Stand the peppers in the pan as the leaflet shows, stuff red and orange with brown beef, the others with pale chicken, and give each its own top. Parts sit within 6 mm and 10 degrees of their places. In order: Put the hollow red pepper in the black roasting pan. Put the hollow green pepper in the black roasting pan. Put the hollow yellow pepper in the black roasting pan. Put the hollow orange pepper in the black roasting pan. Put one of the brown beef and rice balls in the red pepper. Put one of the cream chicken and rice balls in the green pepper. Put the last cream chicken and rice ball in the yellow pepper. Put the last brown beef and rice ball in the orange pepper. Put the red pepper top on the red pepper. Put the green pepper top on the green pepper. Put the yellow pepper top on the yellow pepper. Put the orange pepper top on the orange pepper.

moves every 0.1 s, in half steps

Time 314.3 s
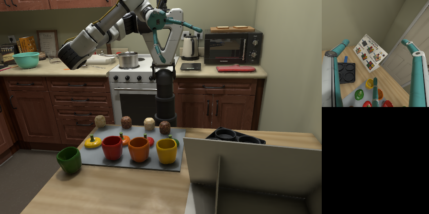C524 R513524460543529415410511458175t500404700i583548700m417548700e406544501

R503498503
B500505500
B498516500
B497532499
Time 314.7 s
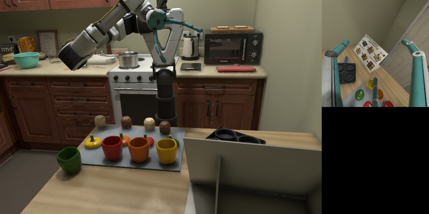C524 R515524461544529415410512458175t500404700i583548700m417548700e409544501

R518498503 B495547499
B495557499
B494560499
B495556499
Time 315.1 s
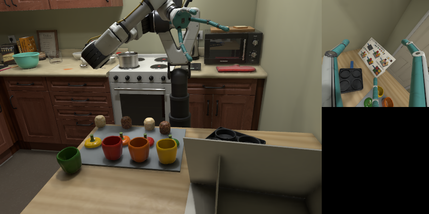C524 R541524462543529415410510458175t500404700i583548700m417548700e433543501

B496546499
B497532499
B498516499
hold
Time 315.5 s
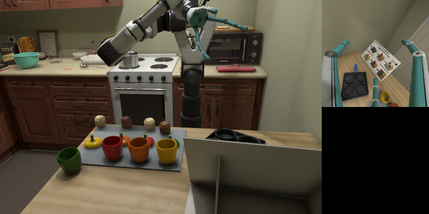C524 R554524462543530415410510458175t500404700i583548700m417548700e443544505

hold
hold
hold
hold
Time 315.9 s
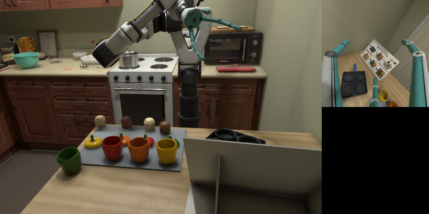C524 R549524462543529415410511458175t500404700i583548700m417548700e442544505

hold
hold
hold
hold
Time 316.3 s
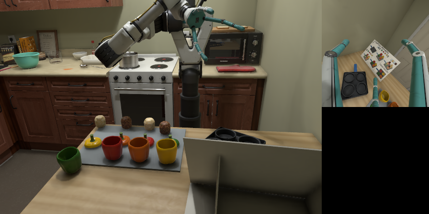C524 R551524462543529415410511458175t500404700i583548700m417548700e444544504

hold
R503498503 B500500500
R507500505501498498500
R512504507504496495500
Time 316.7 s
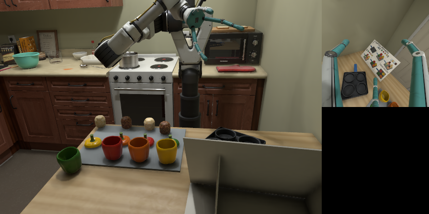C524 R551524463543529415410512458175t500404700i583548700m417548700e444544504

R521510513510494491500e491510507
R527516519514490486500e489512511
R537522527521486480500e489516513
R544526535527482474500e486522518
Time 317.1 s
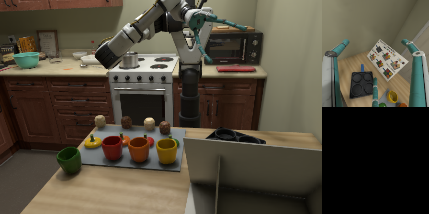C524 R556527466551533420414523454175t500404700i583548700m417548700e444546505

R551528544534480468500e486528520
R557526552541478462500e485532522
R561524563548476454500e485536526
R564516572557474449500e482540529
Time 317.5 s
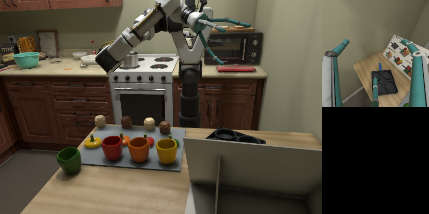C524 R566532476567537436428552454175t500404700i583548700m417548700e443550507

R562506583566474442500e480542533
R560492588576474438500e480546535
R555474588585476431500e478548539
R546454585596476426500e479552543
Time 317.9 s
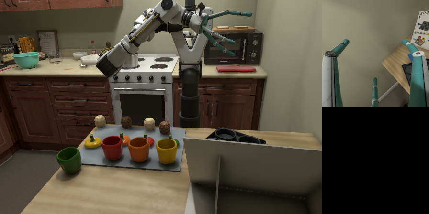C524 R577530491587531462459588478175t500404700i583548700m417548700e442557511

R531432575604478421500e476554549
R514412557615480416500e477556553
R498398533624480414500e480558557
R492406510638480411500e489568560
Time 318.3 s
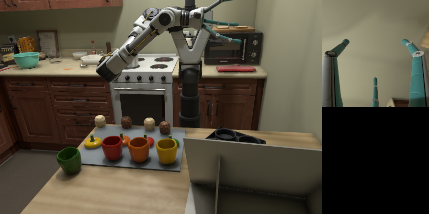C524 R579514502599503486503592540175t500404700i583548700m417548700e439565518

R503448493657476413500e506586567
R515472472663474414500e531600564
R507452438652478409500e554596549
R481412400633486402500e570580530
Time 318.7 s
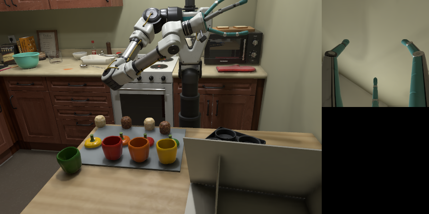C524 R579504496593466485523518596175t500404700i583548700m417548700e442578527

R447388367620494397500e578566516
R421402342615498395500e582560511
R402432328613500392500e588558511
R394474321614500390500e588552511
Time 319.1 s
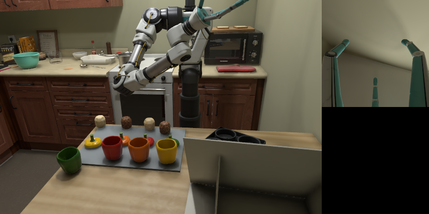C524 R567488471569441458512452587175t500404700i583548700m417548700e454586528

R391520319612502390500e591548510
R385554323609504388500e590540507
R376570335600510387500e591530499
R369578352593516384500e592518489
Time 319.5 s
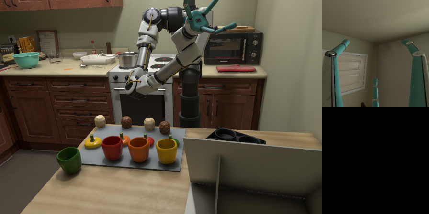C524 R542496435527452417461415536175t500404700i583548700m417548700e467593529

R371590374586522386500e593508483
R377608398582526386500e592502480
R365616417576534388500e592494478
R330610435569546392500e589488475
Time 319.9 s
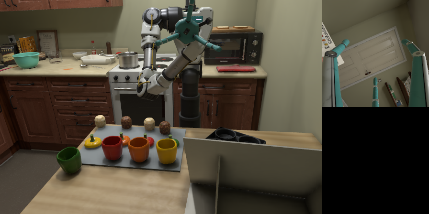C524 R518516416493490401417446511175t500404700i583548700m417548700e482594527

R298606455561558399500e585480471
R293612481558562407500e576476470
R311626505556560412500e571474472
R345638527553556414500e568474475
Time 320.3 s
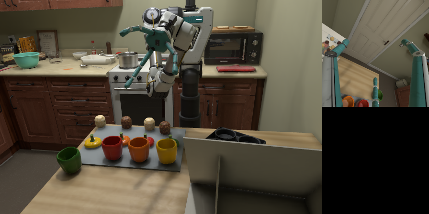C524 R483539412469534411405488529175t500404700i583548700m417548700e494592523

R380646543554552418500e565474478
R413648556552548422500e559474480
R438638564549544429500
R449620564542538441500
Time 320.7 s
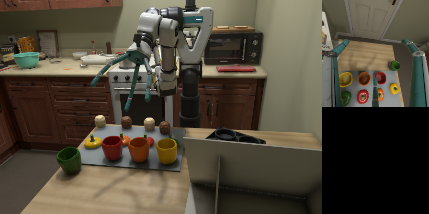C524 R469566422472571435418517554175t500404700i583548700m417548700e504588520

R447596559535532456500e529482488
R439578551527528470500e518484488
R437562546521524478500e513486488
R443554542518520481500e506488490
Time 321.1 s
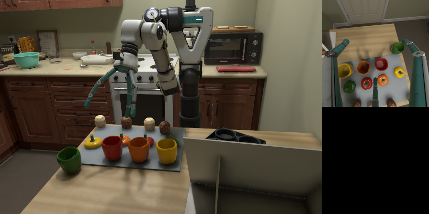C524 R459581431478584451431522569175t500404700i583548700m417548700e509586519

R450548538515518484500e503490493
R461542534511514487500e502492494
R471536529511512489500e501496496
R480528524509510493500e501496496
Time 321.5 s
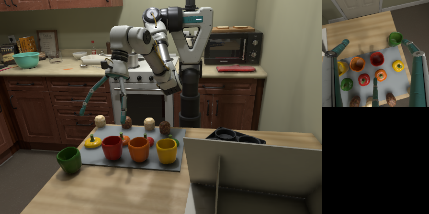C524 R453588436481589458438522575175t500404700i583548700m417548700e509585518

R486520520507508494500e500496496
R492512514
R496504509
hold
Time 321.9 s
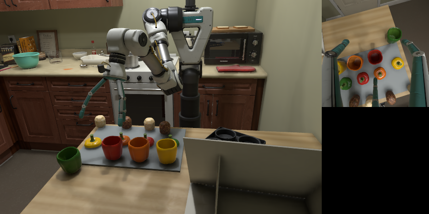C524 R451591439482590461441521578175t500404700i583548700m417548700e510584518

R501498503
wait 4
R505496504
R505494504
hold
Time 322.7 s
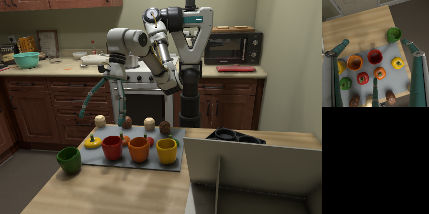C524 R451591439482590461441521578175t500404700i583548700m417548700e510585518

hold
hold
R503498503
R503502503t500506500i495497500m505497500
R503506503t500512500i490494500m510494500
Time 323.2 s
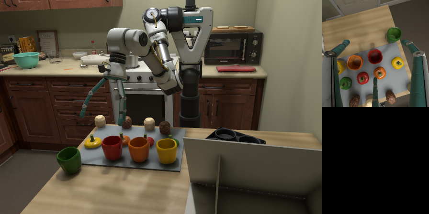C524 R451591439482590461441521578172t500408700i580546700m420546700e510585518

R502510501t500512500i490494500m510494500
R502512501t500511500i490495500m509495500
R504514501t500511500i490495500m510495500
R504512501t500511500i490495500m510495500
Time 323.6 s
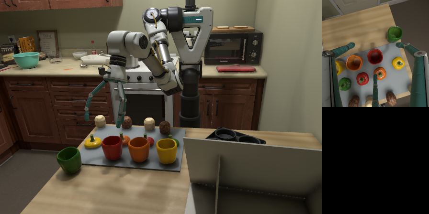C524 R451594439482590462441521578140t500424700i566538700m434538700e511586519

R504512501500500500500t500511500i491494500m509494500
R502512501t500511500i491494500m509494500
R502512501t500511500i490494500m509494500
R503512503t500511500i490494500m510495500
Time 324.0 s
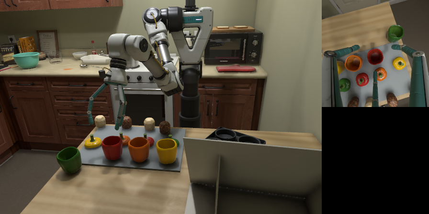C524 R451596439482591462441521578111t500439700i554531700m446531700e511586520

R503512503t500502500i499500500m501500500
R503512503t500505500i494497500m506497500
R502512501t500502500i498499500m502499500
R502512501t500504500i496498500m504498500
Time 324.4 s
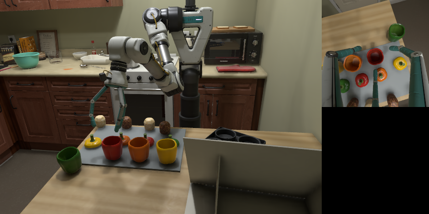C524 R451599439482591462441521578100t500444700i548528700m451529700e511587522

R504512501i498499500m502499500
R504512501t500506500i492495500m508495500
R504512501t500500499i500499500m500499500
R502512501t500505499i494497499m506497499
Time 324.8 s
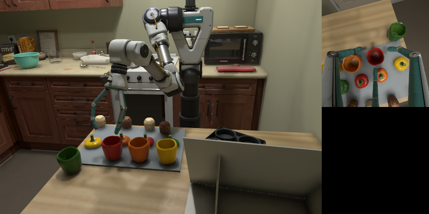C524 R451601439482591462441521578092t500447699i545525700m455526700e512588523

R502512501t500498500i503502500m498501500
R504512501
R504514501
R503514503501500498500
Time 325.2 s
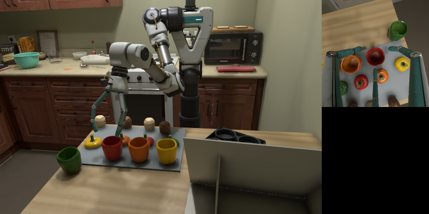C524 R451604439482591462441521578094t500447700i546527700m454526700e512589524

R501512503
R502512501
R502512501
R504512501
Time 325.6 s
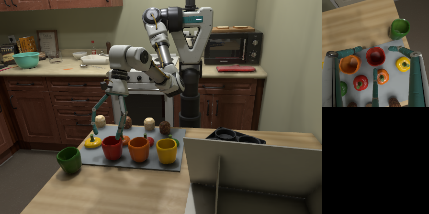C524 R451606439483591462441521578094t500447700i546527700m454526700e512590525

R503512503
R503516503e492510510
R501528503e481520521
R502540501t500503500i498499500m502499500e471530529
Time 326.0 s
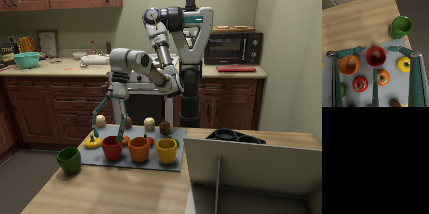C524 R451610439483591462441521578094t500447700i546527700m454526700e512592526

R502542501t500505500i496497500m504498500e476528529
R502536501t500505500
R503522503t500505500i496497500m504498500
R504512501t500505500i496498500m504497500
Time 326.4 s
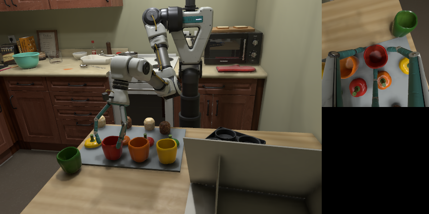C524 R451616439483591462441521578082t500453700i542524700m459524700e509595531

Rt500505500i496498500m504497500
R502500501t500505500i496498500m504497500
Rt500505500i495498500m505498500
Rt500501500i499500500m501500500
Rt500504499i494496499m506497499
Rt500509499i488493498m512493498
Rt500512498i484491497m515491497
hold
R503490503
